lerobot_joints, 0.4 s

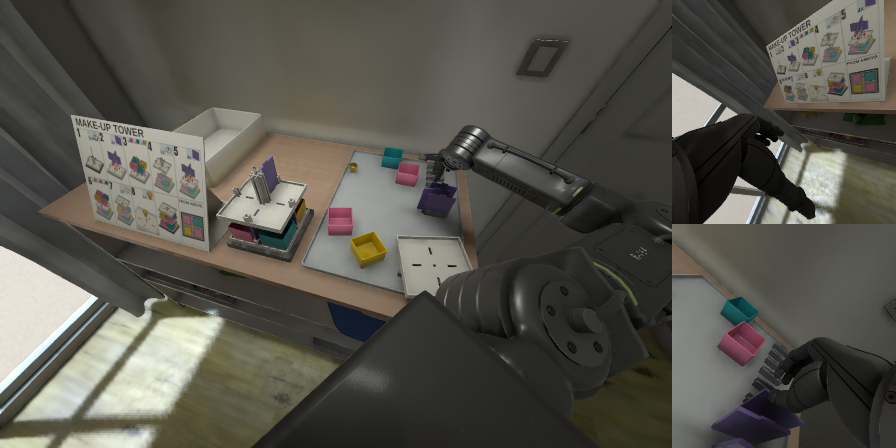R joints 113 112 -113 112 41 -69 65, 361 -624 116, 9 -12 -99, 54 -83 15, 14, tips 13 26 105, 20 53 105, 5 53 105, -8 34 56, -18 33 50. L joints -24 127 29 118 89 -50 57, 503 263 248, 0 0 -100, -100 0 0, 81, tips 13 10 103, 18 -89 104, 3 -90 105, -11 -90 102, -24 -88 86. Torso joints 699. Base. Head -38 49. Camera 113 -49 526, 52 -40 -75, -61 -79 0
{"right_j1.pos": 112.6, "right_j2.pos": 112.2, "right_j3.pos": -112.8, "right_j4.pos": 111.7, "right_j5.pos": 41.1, "right_j6.pos": -68.5, "right_j7.pos": 65.4, "right_grip.pos": 18, "right_thumb_x.pos": 12.9, "right_thumb_y.pos": 25.9, "right_thumb_z.pos": 104.5, "right_index_x.pos": 19.8, "right_index_y.pos": 52.6, "right_index_z.pos": 105.4, "right_middle_x.pos": 5.1, "right_middle_y.pos": 52.8, "right_middle_z.pos": 105.1, "right_ring_x.pos": -8.5, "right_ring_y.pos": 33.8, "right_ring_z.pos": 55.8, "right_little_x.pos": -17.6, "right_little_y.pos": 33.2, "right_little_z.pos": 49.9, "left_j1.pos": -24.4, "left_j2.pos": 127.3, "left_j3.pos": 29.3, "left_j4.pos": 118.1, "left_j5.pos": 88.7, "left_j6.pos": -49.6, "left_j7.pos": 56.7, "left_grip.pos": 100, "left_thumb_x.pos": 12.7, "left_thumb_y.pos": 10.3, "left_thumb_z.pos": 103.3, "left_index_x.pos": 17.8, "left_index_y.pos": -89.0, "left_index_z.pos": 104.3, "left_middle_x.pos": 3.3, "left_middle_y.pos": -89.5, "left_middle_z.pos": 105.3, "left_ring_x.pos": -10.6, "left_ring_y.pos": -90.1, "left_ring_z.pos": 102.1, "left_little_x.pos": -23.7, "left_little_y.pos": -87.9, "left_little_z.pos": 85.7, "t1.pos": 699.1, "forward.pos": 0.0, "left.pos": 0.0, "turn_left.pos": 0.0, "pan.pos": -37.9, "tilt.pos": 48.9}

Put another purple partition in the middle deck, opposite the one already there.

{"right_j1.pos": 111.7, "right_j2.pos": 115.1, "right_j3.pos": -110.6, "right_j4.pos": 111.9, "right_j5.pos": 40.3, "right_j6.pos": -71.4, "right_j7.pos": 66.4, "right_grip.pos": 18, "right_thumb_x.pos": 12.9, "right_thumb_y.pos": 25.3, "right_thumb_z.pos": 104.5, "right_index_x.pos": 19.9, "right_index_y.pos": 52.5, "right_index_z.pos": 105.4, "right_middle_x.pos": 5.2, "right_middle_y.pos": 52.5, "right_middle_z.pos": 105.5, "right_ring_x.pos": -8.5, "right_ring_y.pos": 33.9, "right_ring_z.pos": 55.4, "right_little_x.pos": -17.9, "right_little_y.pos": 33.2, "right_little_z.pos": 49.6, "left_j1.pos": -24.4, "left_j2.pos": 127.3, "left_j3.pos": 29.3, "left_j4.pos": 118.1, "left_j5.pos": 88.7, "left_j6.pos": -49.6, "left_j7.pos": 56.7, "left_grip.pos": 100, "left_thumb_x.pos": 12.6, "left_thumb_y.pos": 10.3, "left_thumb_z.pos": 103.3, "left_index_x.pos": 17.8, "left_index_y.pos": -89.0, "left_index_z.pos": 104.3, "left_middle_x.pos": 3.3, "left_middle_y.pos": -89.5, "left_middle_z.pos": 105.3, "left_ring_x.pos": -10.6, "left_ring_y.pos": -90.1, "left_ring_z.pos": 102.1, "left_little_x.pos": -23.7, "left_little_y.pos": -87.9, "left_little_z.pos": 85.7, "t1.pos": 699.1, "forward.pos": 0.0, "left.pos": 0.1, "turn_left.pos": 0.0, "pan.pos": -37.8, "tilt.pos": 48.9}
